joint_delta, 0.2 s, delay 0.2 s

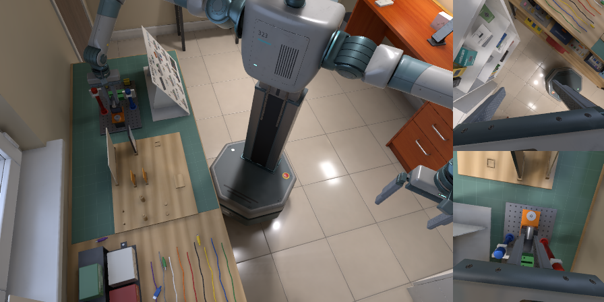R joints 41 94 -78 101 -94 53 -36, 346 -666 892, 0 -1 -100, 70 -71 0, 22. L joints 146 83 -130 113 102 -102 29, 433 531 1218, 0 0 -100, 0 -100 0, 128. Torso joints 834. Base. Camera 930 214 1928, -49 -23 -84, -48 87 5

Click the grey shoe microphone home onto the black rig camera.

R501498502496508506493532 L500501500501499500500500 B500500500
